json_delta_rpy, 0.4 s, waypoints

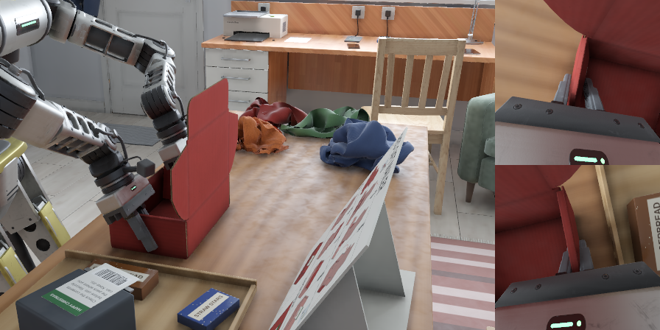R 385 -233 24, 47 -13 -87, -27 -96 0, 9. L 455 -15 41, 43 -13 -89, -28 -96 1, 26. Base. Camera 579 -1168 534, -2 93 -35, 100 2 1

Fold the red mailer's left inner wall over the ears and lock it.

{"right": {"position": {"x": -0.5, "y": -3.5, "z": -6.9}, "rotation": {"roll": -0.7, "pitch": -1.6, "yaw": 0.4}, "grip": 0.00}, "left": {"position": {"x": 7.5, "y": 3.0, "z": -10.1}, "rotation": {"roll": -0.5, "pitch": -2.8, "yaw": 0.0}, "grip": 0.12}, "base": {"forward": 0.1, "left": 0.1, "turn_left": 0.0}}
